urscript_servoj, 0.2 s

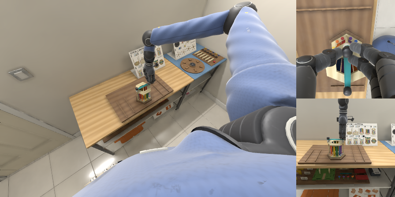R joints 94 43 -110 105 -72 -2 -39, 735 -257 212, 1 1 -100, -98 -18 -1, 12, tips 0 -18 176, 15 17 178, -15 16 178. Torso joints 857. Base. Head -20 55. Camera 126 -32 881, 53 -19 -82, -34 -94 0
servoj([1.6461, 0.7549, -1.9198, 1.8357, -1.2640, -0.0321, -0.6862])
rq_move(235)
set_thumb([0.000, -0.018, 0.176])
set_index([0.015, 0.017, 0.178])
set_middle([-0.015, 0.016, 0.178])
set_torso([0.857])
set_base([0.000, 0.000, 0.0000])
set_head([-0.3464, 0.9623])

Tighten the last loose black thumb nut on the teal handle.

servoj([1.6187, 0.7627, -1.8834, 1.8322, -1.2870, -0.0474, -0.2850])
rq_move(255)
set_thumb([0.000, -0.011, 0.174])
set_index([0.015, 0.012, 0.176])
set_middle([-0.015, 0.009, 0.175])
set_torso([0.859])
set_base([0.000, 0.000, -0.0002])
set_head([-0.3438, 0.9615])
